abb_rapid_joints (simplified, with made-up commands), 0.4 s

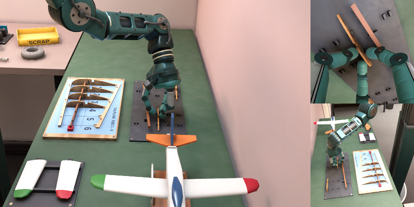R joints -46 19 60 -37 -87 -80, 384 226 23, -6 -1 -100, -63 77 3, 16, tips 0 -17 153, 14 8 153, -14 8 153. Torso joints 834. Base. Camera 506 -755 598, -12 87 -49, 99 16 4
MoveAbsJ [-45.9,18.9,59.6,-37.4,-87.2,-79.9], v10, fine, tool0;
g_MoveTo 15.9;
Set_thumb [0.0,-16.6,152.6];
Set_index [14.2,8.2,152.9];
Set_middle [-13.7,7.9,152.6];
Set_torso [833.6];
Set_base [0.0,0.0,0.0];

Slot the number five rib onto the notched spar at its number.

MoveAbsJ [-45.9,18.8,59.7,-37.4,-87.3,-79.9], v10, fine, tool0;
g_MoveTo 3.5;
Set_thumb [0.0,-10.1,152.6];
Set_index [7.5,4.5,153.0];
Set_middle [-7.7,4.4,152.7];
